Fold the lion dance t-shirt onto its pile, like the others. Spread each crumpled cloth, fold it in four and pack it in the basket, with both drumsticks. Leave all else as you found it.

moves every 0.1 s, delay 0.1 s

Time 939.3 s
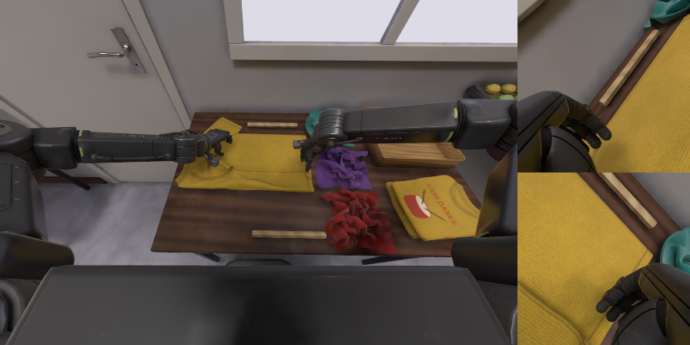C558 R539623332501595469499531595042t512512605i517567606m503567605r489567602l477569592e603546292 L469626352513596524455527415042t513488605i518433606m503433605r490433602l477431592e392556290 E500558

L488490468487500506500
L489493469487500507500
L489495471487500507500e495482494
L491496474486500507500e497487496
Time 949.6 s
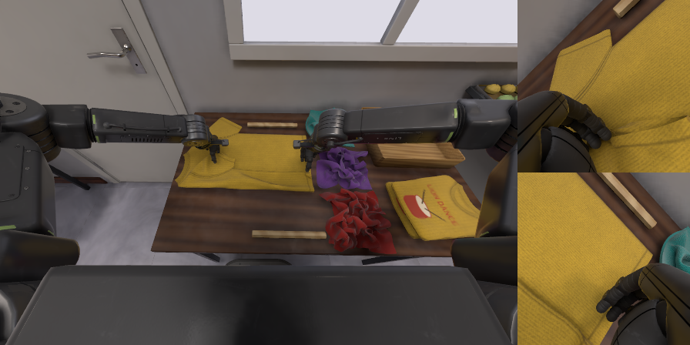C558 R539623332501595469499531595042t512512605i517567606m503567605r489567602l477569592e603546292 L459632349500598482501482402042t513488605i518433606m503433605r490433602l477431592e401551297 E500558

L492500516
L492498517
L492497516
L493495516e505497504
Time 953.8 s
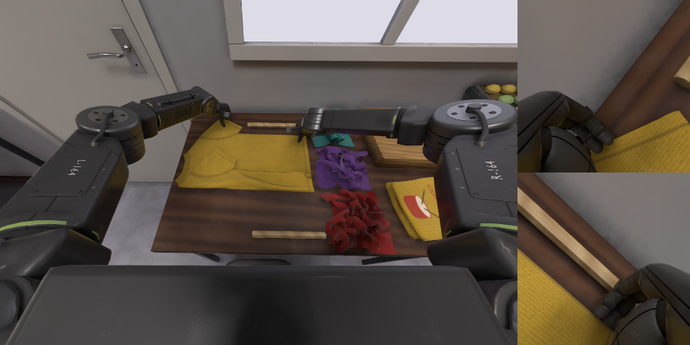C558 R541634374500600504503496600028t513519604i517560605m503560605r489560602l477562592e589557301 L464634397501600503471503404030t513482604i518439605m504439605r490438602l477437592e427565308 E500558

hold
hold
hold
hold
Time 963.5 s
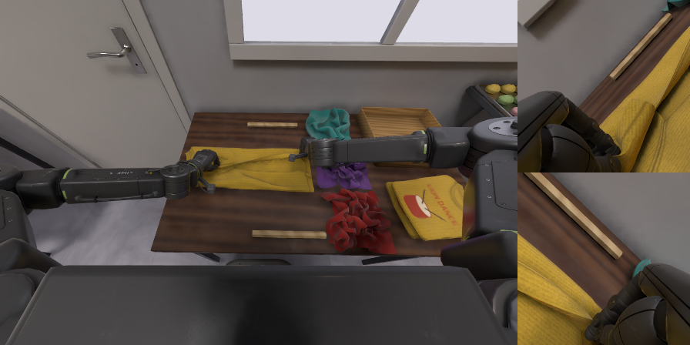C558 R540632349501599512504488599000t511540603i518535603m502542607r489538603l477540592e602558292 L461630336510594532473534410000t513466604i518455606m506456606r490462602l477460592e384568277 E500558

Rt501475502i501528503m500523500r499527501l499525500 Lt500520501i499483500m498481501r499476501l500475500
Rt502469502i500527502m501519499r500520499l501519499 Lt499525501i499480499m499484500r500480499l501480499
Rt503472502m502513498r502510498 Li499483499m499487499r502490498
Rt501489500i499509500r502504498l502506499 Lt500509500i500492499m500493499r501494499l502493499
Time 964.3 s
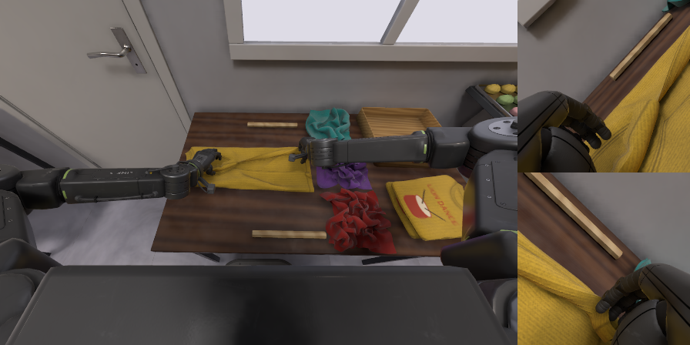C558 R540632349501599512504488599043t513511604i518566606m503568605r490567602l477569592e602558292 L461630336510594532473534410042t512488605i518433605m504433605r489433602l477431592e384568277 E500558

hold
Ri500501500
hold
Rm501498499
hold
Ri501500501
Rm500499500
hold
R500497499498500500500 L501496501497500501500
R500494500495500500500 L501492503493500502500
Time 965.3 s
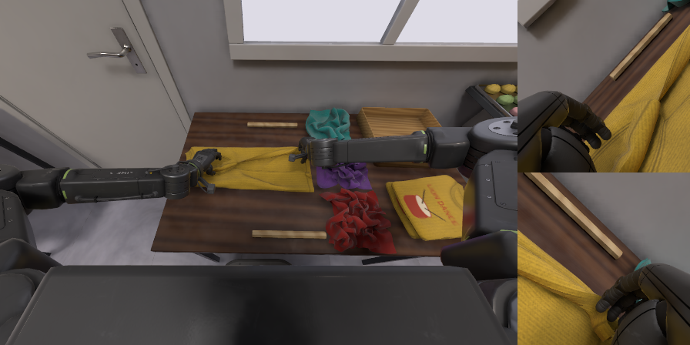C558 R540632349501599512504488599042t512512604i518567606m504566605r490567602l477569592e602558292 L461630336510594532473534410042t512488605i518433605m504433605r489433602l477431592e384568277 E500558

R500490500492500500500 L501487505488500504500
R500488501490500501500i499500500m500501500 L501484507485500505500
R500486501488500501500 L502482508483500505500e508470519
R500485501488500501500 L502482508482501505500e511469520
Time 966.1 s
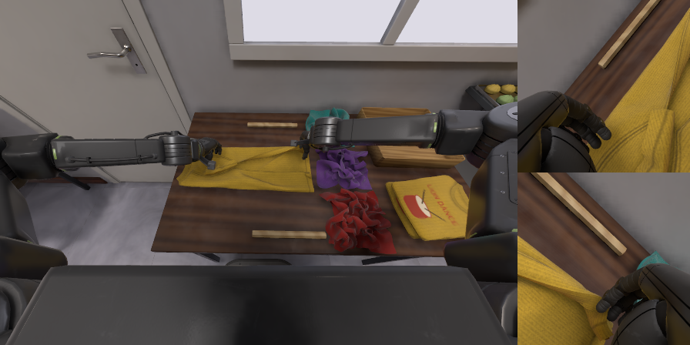C558 R540626349500600493504507600042t512512604i517567606m504567605r490567602l477569592e601552293 L462623339502600505471506405042t512488605i518433605m504433605r489433602l477431592e388556285 E500558

L501496500
hold
hold
Ri500501500
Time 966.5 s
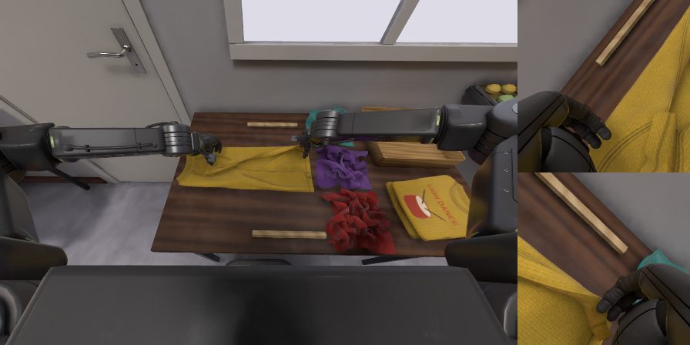C558 R540625349500599490504510599042t512512604i518566605m504567605r490567602l477569592e601550294 L462621339500600500471501404042t512488605i518433605m504433605r489433602l477431592e389554286 E500558

hold
R500500498499500500500 L499500499498499501500
R499500496498500500500i500500501 L497500499496497501500
R499500493497500500500 L495500499494495502500
R499500492496500500500 L494501500493493502500
R499500490496500501500 L494502500492492502500
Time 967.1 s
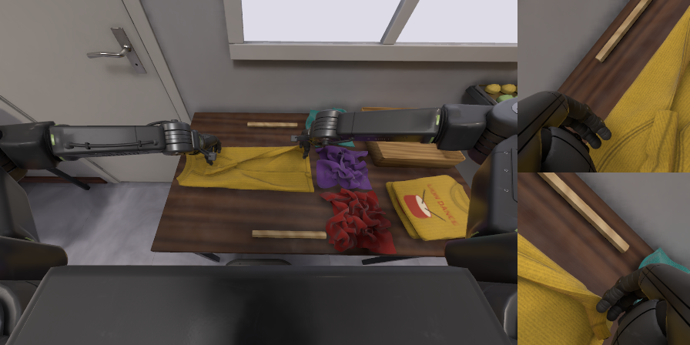C558 R540625348500599488504512599042t512512604i518567606m504567605r490567602l477569592e601550294 L461621339499600497473497404042t512488605i518433605m504433605r489433602l477431592e389553287 E500558

R499501489495500501500 L495503500491491502500
R499501488495500501500 L495504500491490502500
R499502487494500500500 L496505499491489502500
R500502487494500500500 L497506499491488501500
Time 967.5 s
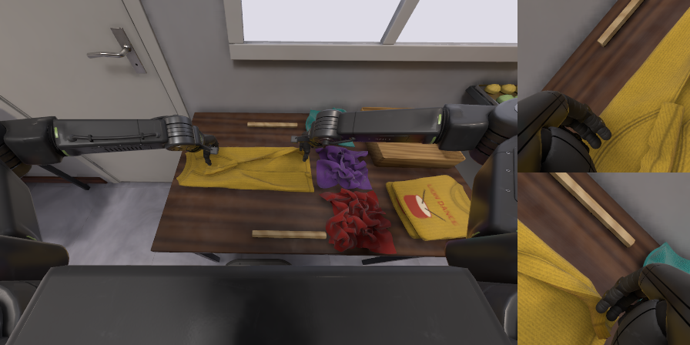C558 R540625345499599483504517599042t512512604i518566606m504567605r490567602l477569592e601550293 L459622339498599488482488402042t512488605i518433605m504433605r489433602l477431592e391553289 E500558

R500503487493500500500 L498507499491488501500
R500505487494500500500 L500509499491488501500
R500506487494500500500 L500510498492488501500
R500507487494500500500 L501512498493489500500
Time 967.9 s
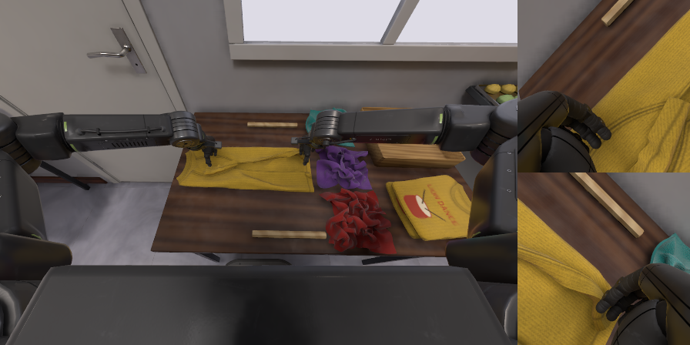C558 R540626341499597477504523597042t512512604i518567606m504567605r490567602l477569592e601550293 L458624339499598479494479403042t512488605i518433605m504433605r489433602l477431592e393553291 E500558

R500507488494500500500 L502512497494489500500
R500506490 L502512497495491500500
R500505492496500500500 L503511497496492500500
R500504494 L502507498497495500500
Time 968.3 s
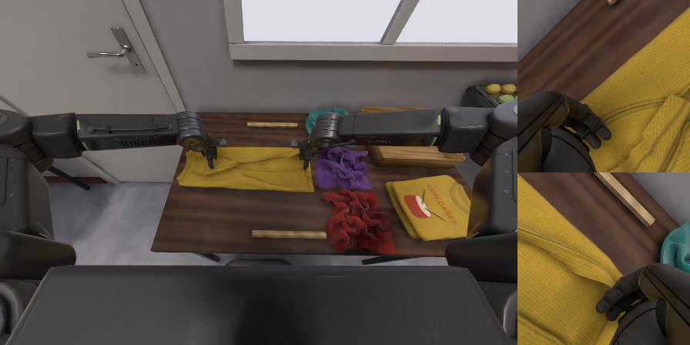C558 R540629337499596471504529596042t512512604i518567606m504567605r490567602l477569592e601551293 L459628338501596472505472404042t512488605i518433605m504433605r489433602l477431592e396555293 E500558

hold
L501501499
Le502497502
hold
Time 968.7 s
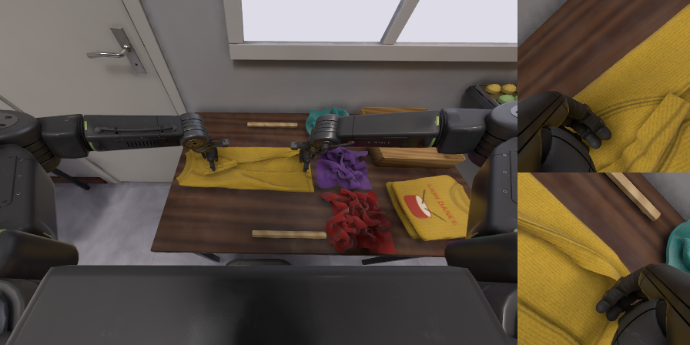C558 R540630336499595469504531595042t512512604i518567606m504567605r490567602l477569592e601551293 L459630338503595469509469405042t512488605i518433605m504433605r489433602l477431592e397556294 E500558

L500499499
hold
hold
Ri500494499m500507500
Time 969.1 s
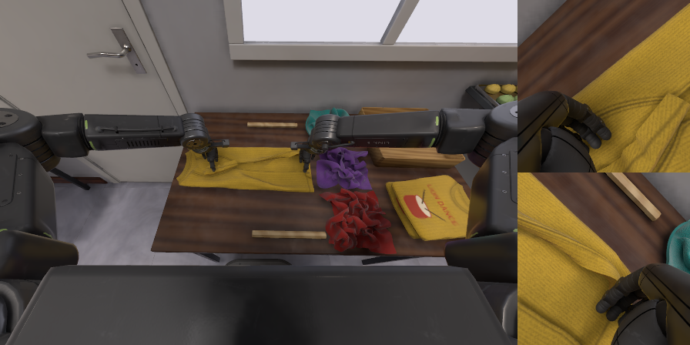C558 R540630336499595469504531595042t512512604i518567606m504567605r490567602l477569592e601551293 L460630338503595469509469405042t512488605i518433605m504433605r489433602l477431592e397555294 E500558

Ri500490500m500509500
Ri500491500
Ri500493500
hold
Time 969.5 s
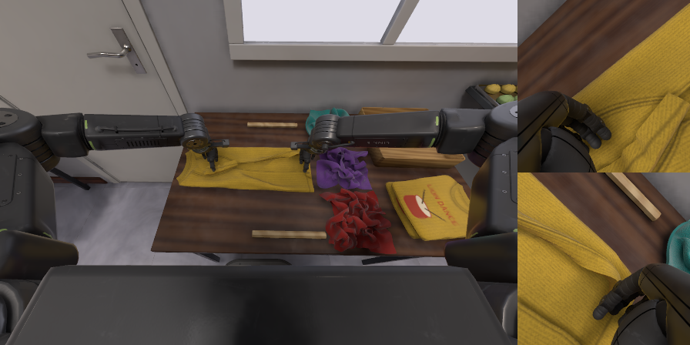C558 R540630336499595469504531595042t512512604i518558606m504575605r490567602l477569592e601551293 L460630338503595469509469405042t512488605i518433605m504433605r489433602l477431592e397555294 E500558

hold
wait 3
R499494501i500512500m500491500
R498488502
R496483505e496490503
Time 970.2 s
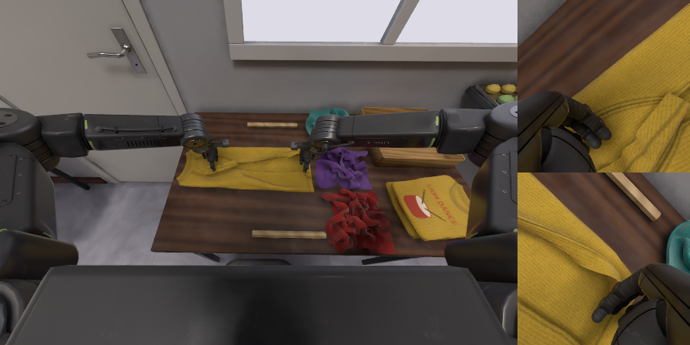C558 R540630336499595469504531595041t512512604i518557605m504574605r490567602l477569592e601551293 L460630338503595469509469405042t512488605i518433605m504433605r489433602l477431592e397555294 E500558

R495480507e495489504
R495479510e493488505
R494480513
R494485516
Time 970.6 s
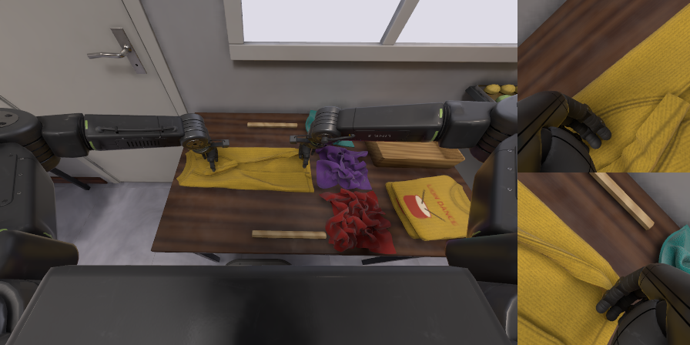C558 R538625338499595469504531595042t512512604i518566605m504567605r490567602l477569592e600548294 L460630338503595469509469405042t512488605i518433605m504433605r489433602l477431592e397555294 E500558

R493489518
R493495523
R493499527
R493503530
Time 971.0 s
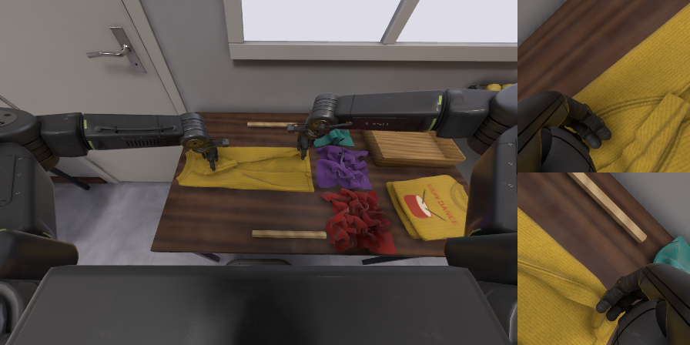C558 R537620343499595469504531595042t512512604i518566605m504567605r490567602l477569592e597546296 L460630338503595469509469405042t512488605i518433605m504433605r489433602l477431592e397555294 E500558

R494505529
R495507523
R495509516
R496512509
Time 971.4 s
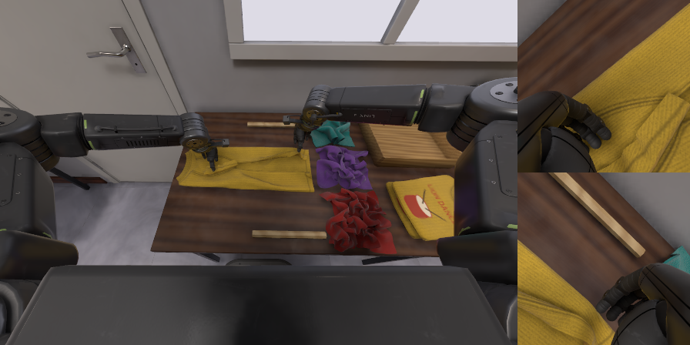C558 R535622352499595469504532595042t512512604i518566605m504567605r490567602l477569592e592548300 L460630338503595469509469405042t512488605i518433605m504433605r489433602l477431592e397555294 E500558

R497515505
R498517502
R499517500
R499513499
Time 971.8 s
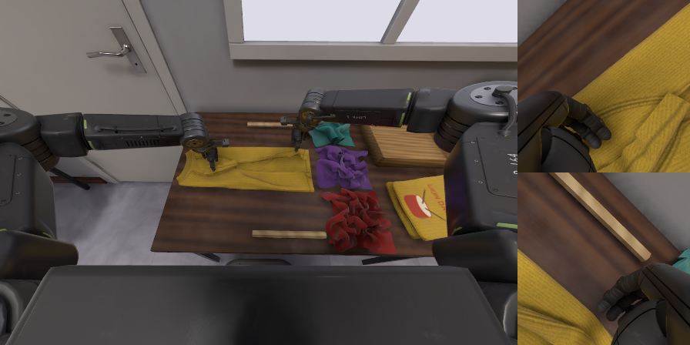C558 R534626355499595469504531595042t512512604i518566605m504567605r490567602l477569592e589550302 L460630338503595469509469405042t512488605i518433605m504433605r489433602l477431592e397555294 E500558

hold
R500503499
hold
hold
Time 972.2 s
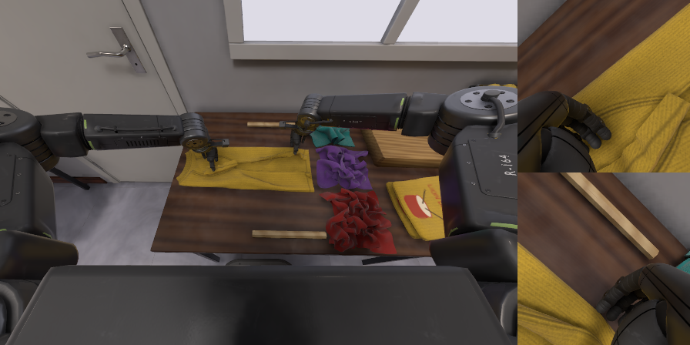C558 R533629355499595469504531595042t512512604i518566605m504567605r490567602l477569592e588552302 L460630337503595469509469405042t512488605i518433605m504433605r489433602l477431592e397555294 E500558

R500500495 L500500495
R500500491 L501500491500499500500
R501501488 L501500487
R501501486 L501499485
R501501486 L500499484
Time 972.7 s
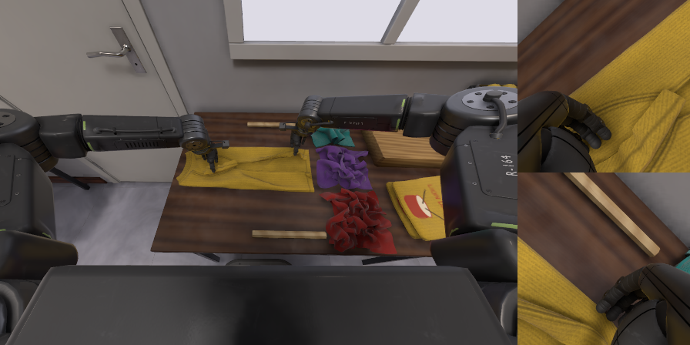C558 R533630354499595469504531595042t512512604i518566605m504567605r490567602l477569592e589552301 L460630336503595469510469405042t512488605i518433605m504433605r489433602l477431592e396555294 E500558

R500501485 L500500485
R500501485 L500500485
R500501485 L500500485
R500501485 L500500485
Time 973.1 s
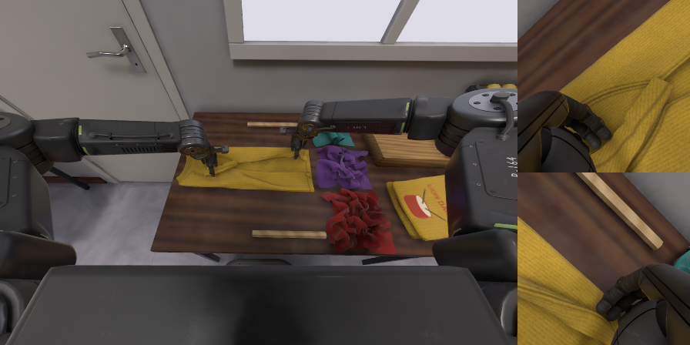C558 R533630350499595469504531595042t512512604i518566605m504567605r490567602l477569592e591552300 L460630332503595469510469405042t512488605i518433605m504433605r489433602l477431592e395556292 E500558

R501500486 L500500485
R501500485 L500500485
R501500485 L499499485
R500501485 L499499484
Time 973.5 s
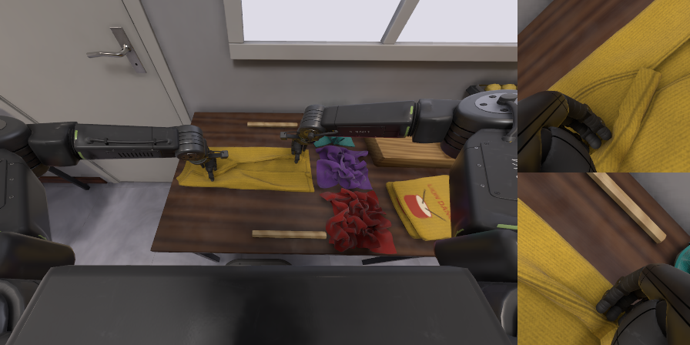C558 R534630345499595469504531595042t512512604i518566605m504567605r490567602l477569592e593552299 L460630327503595469510469405042t512488605i518433605m504433605r489433602l477431592e394556291 E500558

R500501485 L499499484
R500500485e504497498 L499500484e495497496
R501500485 L499500485
R501500485 L499500485
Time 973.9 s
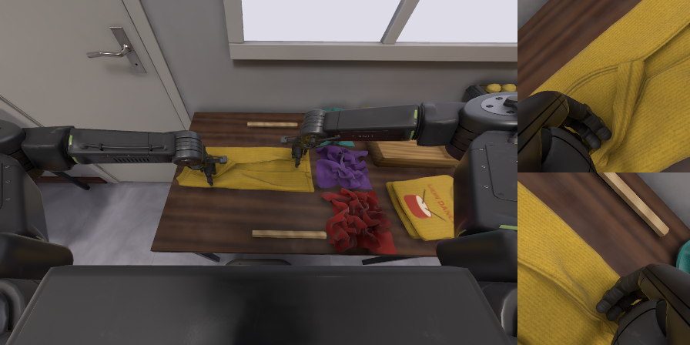C558 R533631341499595469504531595042t512512604i518566605m504567605r490567602l477569592e595552298 L459630323503595469510469405042t512488605i518433605m504433605r489433602l477431592e392556290 E500558

R501500485 L499500484
R500500485 L499500484
R500499485 L499499484
R500500485 L499499484
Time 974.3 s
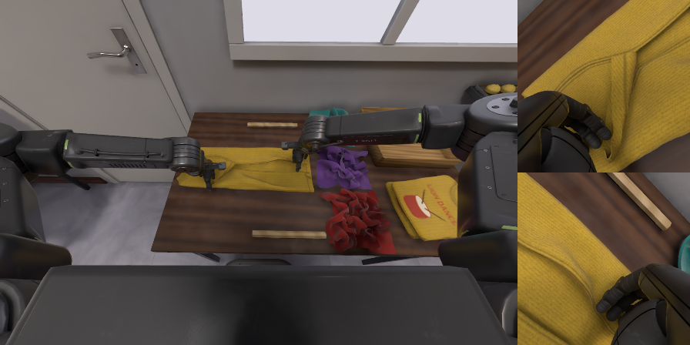C558 R534631337499595469504531595042t512512604i518566605m504567605r490567602l477569592e596552297 L459631319503595469510469405042t512488605i518433605m504433605r489433602l477431592e391556288 E500558

R500499486 L499499484
R501499487 L499499486
R501497488 L499498487
R501494490 L499496489e497495498
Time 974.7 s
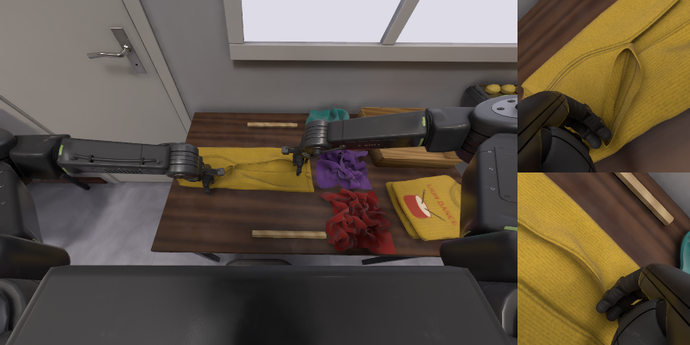C558 R534631333499595469504531595042t512512604i518566605m504567605r490567602l477569592e598552296 L459630314503595469510469405042t512488605i518433605m504433605r489433602l477431592e389557287 E500558

R500491490 L499492490e498490499
R500488491 L499489491e498488499
R500486492 L499486492e498486499
hold
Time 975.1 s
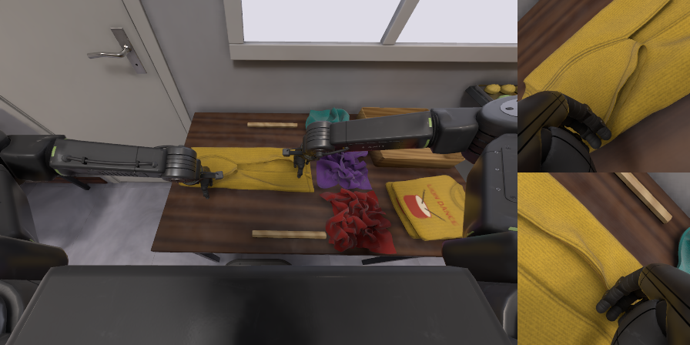C558 R534630330499595469504531595042t512512604i518566605m504567605r490567602l477569592e599551295 L458629311503595469510469405042t512488605i518433605m504433605r489433602l477431592e388555286 E500558

L500493496
R500497498
hold
hold
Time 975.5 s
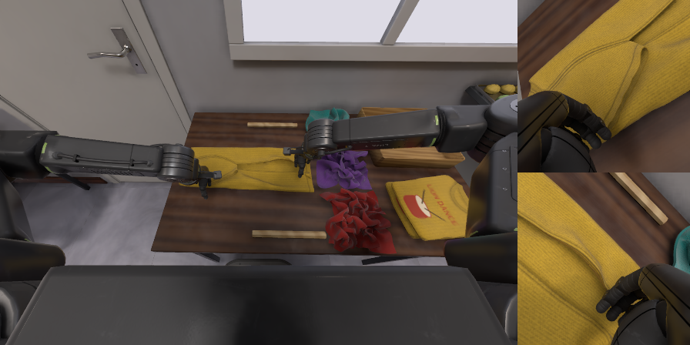C558 R534627329499595469504531595042t512512604i518566605m504567605r490567602l477569592e600549295 L458626310503595469510469405042t512488605i518433605m504433605r489433602l477431592e388552286 E500558

hold
R500499499500500501500
R498500497499501502500
R496501493496502504500
R492501487492505508500e501500499 Le499500500
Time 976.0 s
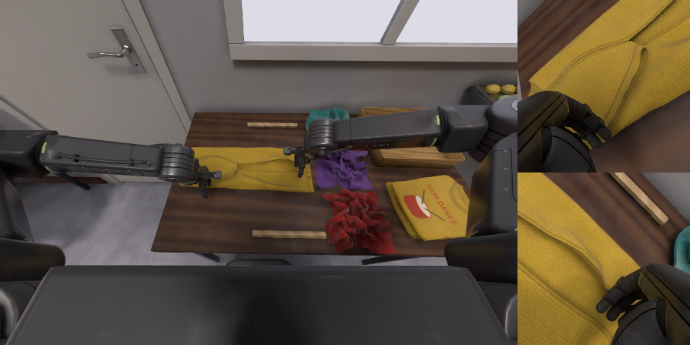C558 R533627329498595469504531595042t512512604i518566605m504567605r490567602l477569592e600549294 L458626309503595469510469406042t512488605i518433605m504433605r489433602l477431592e388552286 E500558

R487501481488508512500e502501498
R482500476483512516500e502499498
R476497472479515520500e503501497
R470492470475519524500
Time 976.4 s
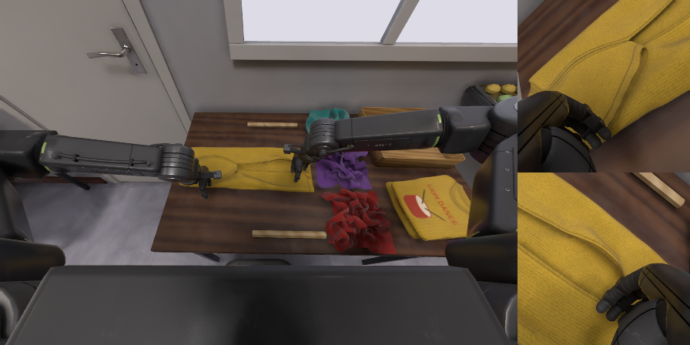C558 R529627323483589458507544590042t512512604i518566605m504567605r490567602l477569592e601549294 L458626309503595469510469406042t512488605i518433605m504433605r489433602l477431592e388552286 E500558

R465485470471523528500e506504496
R461477472468528531500e507504495
R458469478465533533500e507502495
R456460487462538535500e508503494
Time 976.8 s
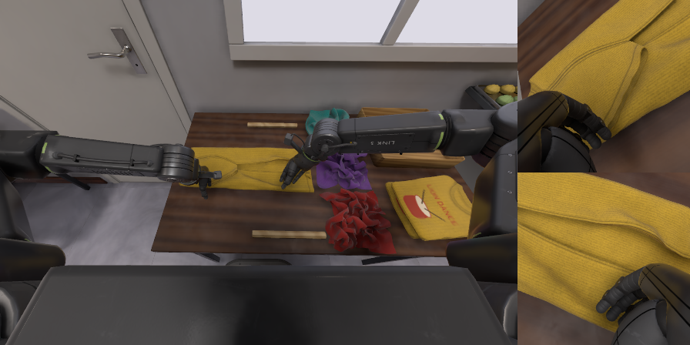C558 R517622313449565443510570571042t512512604i518566605m504567605r490567602l477569592e602551293 L458626310503595469510469406042t512488605i518433605m504433605r489433602l477431592e388553286 E500558

R458452498459543537500e508504493
R462447512456548537500e509505492
R470444527454553537500e509507491
R481446542451556535500e509507491
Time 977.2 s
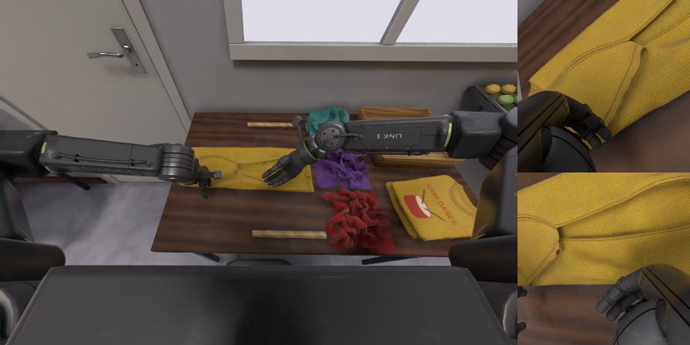C558 R503607313411516458502595532042t512512604i518566605m504567605r490567602l477569592e604551291 L458626310503595469510469406042t512488605i518433605m504433605r489433602l477431592e388552286 E500558

R494452555449559534500e510507490
R508462565446561531500e511507489
R523476569444563529500e509507490
R536492569441563526500
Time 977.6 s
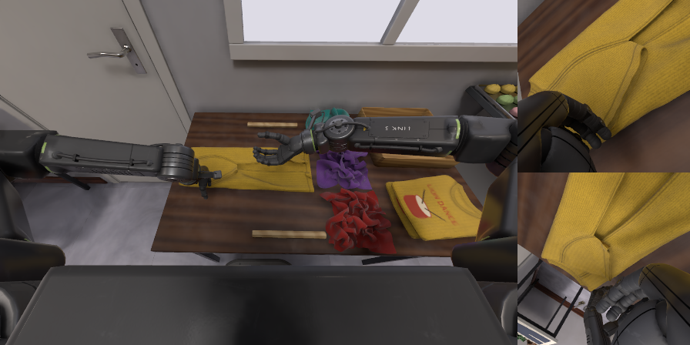C558 R500591331405476520473595487042t512512604i518566605m504567605r490567602l477569592e607552288 L458626310503595469510469406042t512488605i518433605m504433605r489433602l477431592e388552286 E500558

R547508562439562523500
R554524551437560520500e509506489
R558536536437557518500
R557545518436554516500e509505489
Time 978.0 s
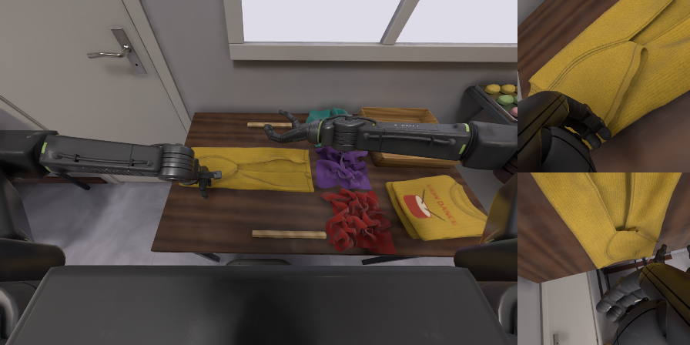C558 R515593353445491583434567464042t512512604i518566605m504567605r490567602l477569592e610553285 L458626310503595469510469406042t512488605i518433605m504433605r489433602l477431592e388552286 E500558

R554550501436549514500e507506490
R547551484436545512500e507503491
R539548471438540511500e506503492
R530542460441535510500e505502493
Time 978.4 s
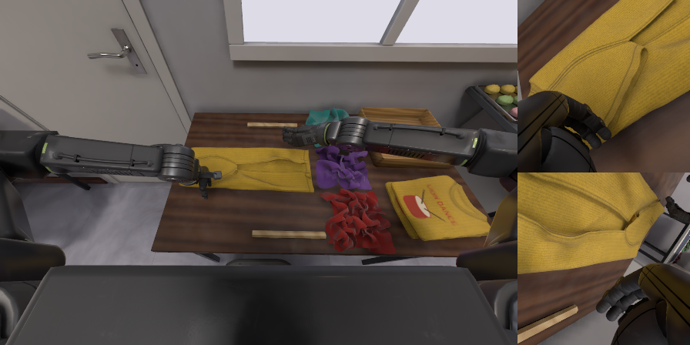C558 R533610354490546588409532473042t512512604i518566605m504567605r490567602l477569592e613555281 L458626310503595469510469406042t512488605i518433605m504433605r489433602l477431592e388552286 E500558

R522533454444530509500e505502493
R515524451448525509500e504501494
R509516452453521509500
R504509455458517508500
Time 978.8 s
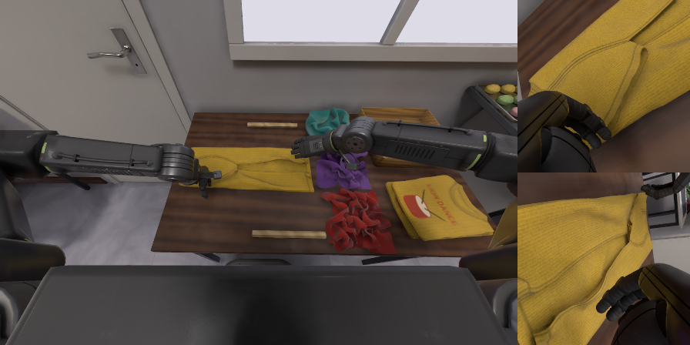C558 R540622340505587549401511491042t512512604i518566605m504567605r490567602l477569592e614556278 L458626310503595469510469406042t512488605i518433605m504433605r489433602l477431592e388552286 E500558

R501504459464514507500
R499500465469510506500
R498498472476508505500
R498497480483505504500
